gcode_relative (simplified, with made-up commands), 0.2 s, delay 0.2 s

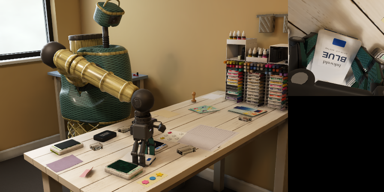R 796 -584 13, -1 -1 -100, 25 -97 0, 83. Base. Camera 1506 -1471 542, -60 76 -24, 79 61 -3

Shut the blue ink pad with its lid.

G91 G1 X-0.1 Y0.6 Z14.1 A0.0 B0.0 C0.0 S72.5
